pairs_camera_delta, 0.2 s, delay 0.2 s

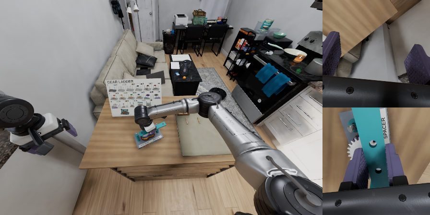R -56 130 671, 23 53 81, 44 69 -58, 27. L -378 118 391, 0 64 77, -77 49 -41, 94. Base. Head -40 50. Camera 751, 0 -64 -77

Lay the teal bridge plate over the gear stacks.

R: position x=-7 y=-2 z=+1 rotation rx=+0.0 ry=+0.0 rz=-0.1 grip=-27 | L: position x=+0 y=+0 z=+0 | base forward=+0 left=+0 turn_left=+0.0 | head pan=+0.1 tilt=+0.0
